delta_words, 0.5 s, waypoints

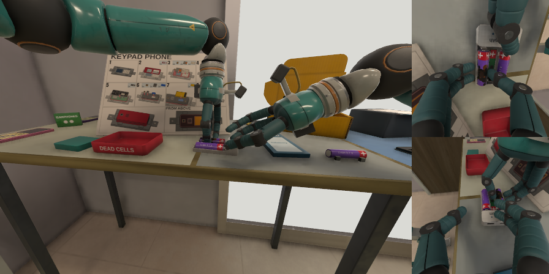R 59 90 269, -84 49 22, 24 -4 97, 50, tips 0 -34 145, 12 32 147, -12 33 147. L 10 116 339, -3 99 -13, -24 -14 -96, 22, tips 0 21 146, 12 -18 146, -12 -18 146. Base. Head 4 18. Camera 134, 0 32 95, 100 0 0

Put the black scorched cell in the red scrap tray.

R down 13 away 1 tipnear 2 open 5t500500500i500500500m500510501 L left 1 down 7 away 1 tipaway 0 close 7t500500500i500508501m500508501 B500500500
